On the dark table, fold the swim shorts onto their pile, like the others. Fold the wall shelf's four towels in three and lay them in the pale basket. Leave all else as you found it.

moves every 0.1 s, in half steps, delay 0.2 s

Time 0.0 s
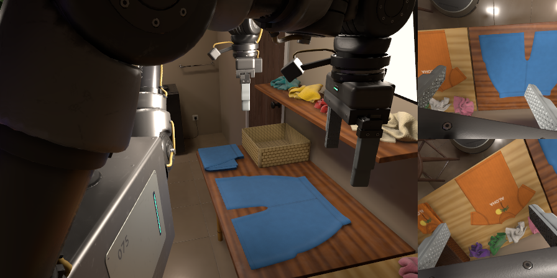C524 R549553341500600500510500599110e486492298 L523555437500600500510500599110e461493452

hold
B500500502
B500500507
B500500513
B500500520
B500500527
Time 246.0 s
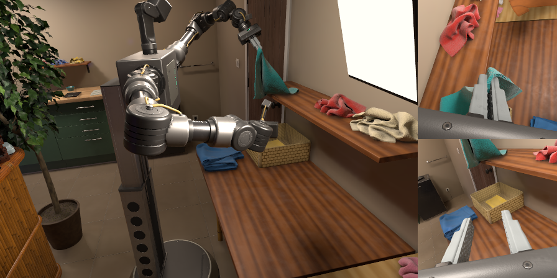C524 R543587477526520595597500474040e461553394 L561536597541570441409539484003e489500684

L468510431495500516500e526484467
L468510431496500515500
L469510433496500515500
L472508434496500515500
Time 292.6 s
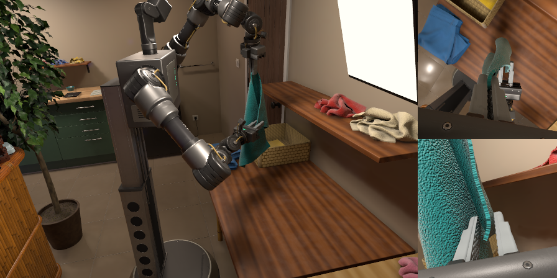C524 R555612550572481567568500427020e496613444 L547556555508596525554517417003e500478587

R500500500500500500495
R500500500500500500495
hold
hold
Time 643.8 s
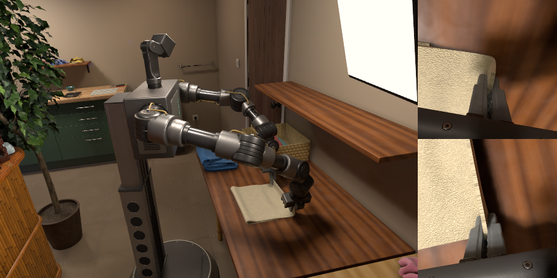C524 R582699496501590544598491516003e527600452 L573700551510599493598491515003e535597598

hold
hold
R502500499499502498510 L502500504500500500510
R504500498501502497513 L504502503500500500513
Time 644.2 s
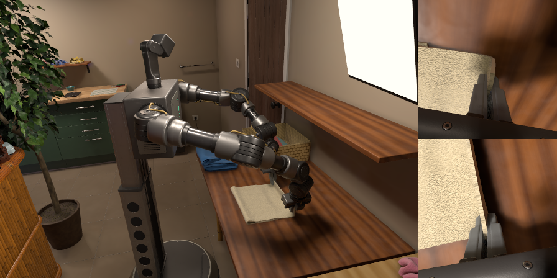C524 R582699496502589545598490516003e527601452 L573700551511599493598490515003e535597598

R504500500501500497500 L505502502
R508500503501500497508 L507502501502500499521
R511500504 L509500500
R513500503501500497508 L510500502500500500508
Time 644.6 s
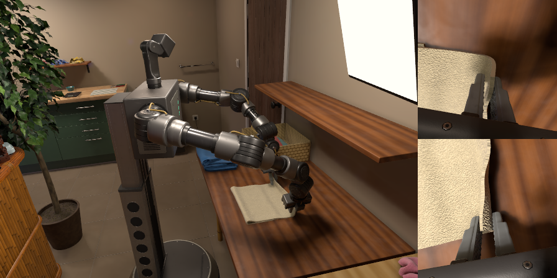C524 R582699496504589545598489515016e527601452 L574700552511599493598490515016e535597598

R513500503 L513500503
R513500503501500497500 L515500504
R520498504500500496500 L519498502500500496500e498494492
R524498504501500493500 L524496504501500493500
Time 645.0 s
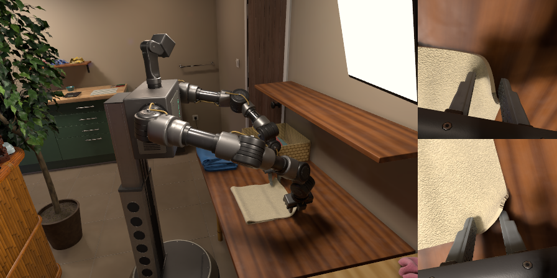C524 R584699496505589545598487515032e527602453 L576700552511599494598490515032e535598597

R528496506502500490500 L528494506502500490500
R528494506502500490500 L528494506502500490500
R525484505500500491500 L525486505502500490500e502502504
R520474504502500495500 L520476504501500493500e503494510
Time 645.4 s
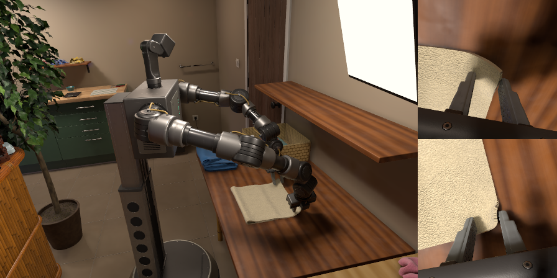C524 R589699497509588546597483515032e528603456 L580700553515599494598486515032e535597596

R513460503 L513460505502500495500
R507452501501500497500 L510452502502500495500
R504462500 L504464500
L500486500
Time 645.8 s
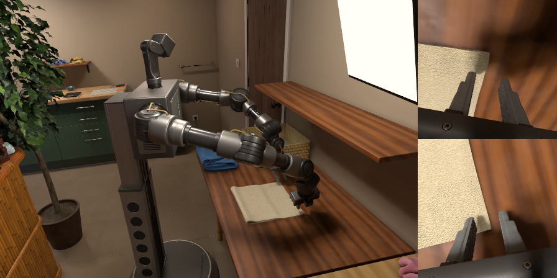C524 R593694498512588547597479515032e528601456 L585696554520598495597481515032e535596597

hold
hold
hold
R496498502499514503503 L495498498500500500503
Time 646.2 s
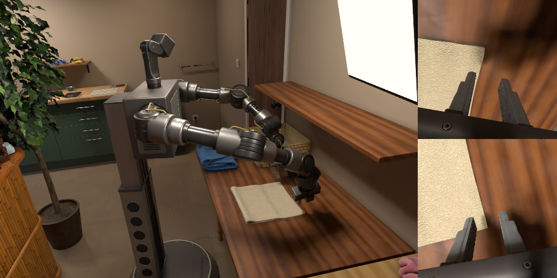C524 R594690498513587547596478515032e528597454 L585691554521598496597479515032e536592598

R494496501496528506500 L488496499499500503500
R491496500495536509500 L486496498
R494496501496538511500 L484498499500500504505
R492498502498538510500 L486498498
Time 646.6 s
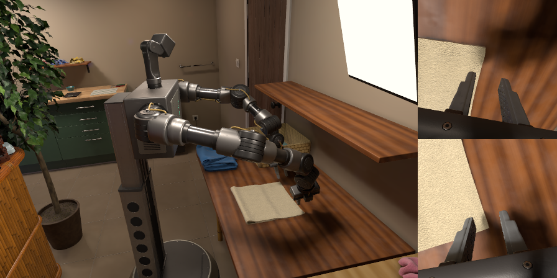C524 R593690498515588545598480506035e528597453 L584691554521598495597480515032e536592598

R491498500496538511503 L487498500502500504506
R490498498496538511500 L487498500502500504500
R491498500495536509500 L484498499500500504500
R491500500495536509500 L484498499500500504500
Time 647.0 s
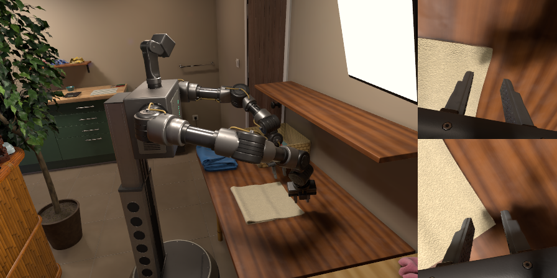C524 R592689498520590538597487481038e527596450 L582690553519598496597482515038e536591599

R489498501497536508503 L484500499500500504503
R488498499498538510500 L486500498
R487500497496538511500 L486498498502500504500
R488500499496536511500 L486498498
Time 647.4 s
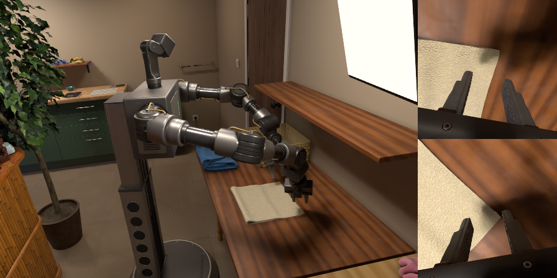C524 R590689498523593530590492457041e526596449 L579690553516599496598485515041e536591599

R489498501495536509500 L486498498500500504500
R488498499495536509500 L485500501
R488500499496538511504 L484500499500500504504
R487500497496538511500 L486500498
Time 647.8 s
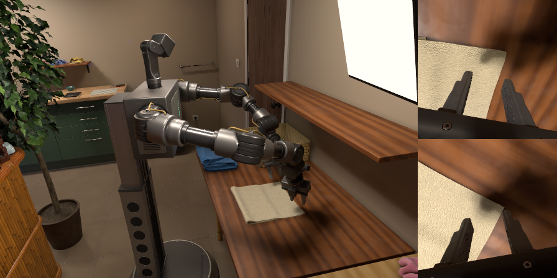C524 R588689498523595522576496435041e526596450 L576690553514599497598487515041e536591599

R487500497496536511505 L485500496502500504505
R487500495497536508500 L486500498
R486500498497538508500 L484498499500500504500
R485500496495538509500 L487498500
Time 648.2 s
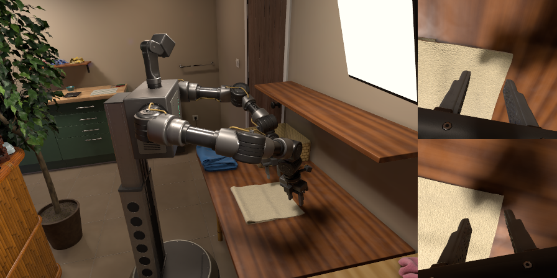C524 R585689497521597514557499418046e527596452 L573690553511599497598489515046e536591600

R486498498496536511503 L486498498500500504503
R485500496496536511500 L486500498
R485500496496536511500 L483500497502500504500
R485500496497536508500 L486500498502500504500
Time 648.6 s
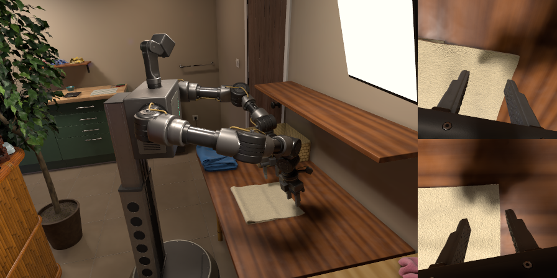C524 R583689497518598507534500406049e528597454 L570690552509600497599492515049e536590600

R486500498498538505503e503498510 L486500498500500504503
R485502496500538504500 L487500500
R485500496500538504500 L485502501500500504500
R485502496500538504500 L484502499
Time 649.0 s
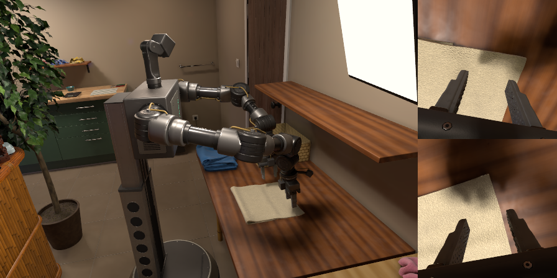C524 R580689496513599501509500400052e529598457 L567690552506600498599494515052e536590600

R486502498500538504500 L486500498502500504500
R486502498502538504500 L486500498
R483500497502538504504 L486500498500500504504
R483502497500538504500e501498502 L486502498
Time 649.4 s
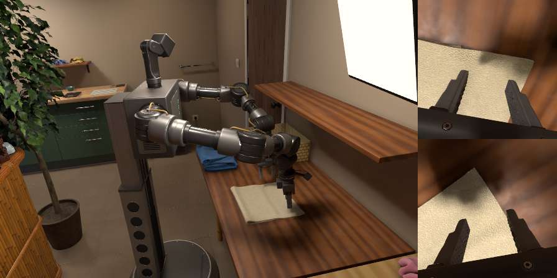C524 R577689495510599499482500402052e529599457 L564690552504600498599496515052e536590600

R482502495500538504505e504490503 L486502498500498504505
R483502497500538504500e504486504 L484502499
R483502497500538504500e500488500 L484502499502500504500
R481502498500538504500e501496502 L486502498
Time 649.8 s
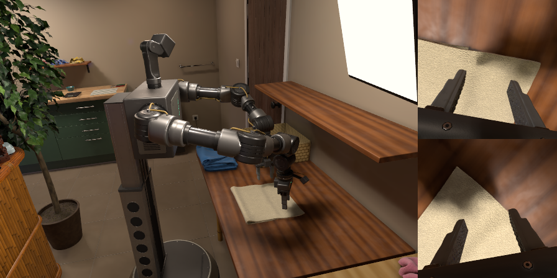C524 R573690495507600497457500410058e529599457 L561690551502600498599499515058e536591601

R480504496502538504500e501498497 L486502498500500504500
R480504496502538504500e500500496 L486502498500500504500
R483504497500538504504e499498498 L486502498500500504504
R481504498501536506500e499494498 L486502498
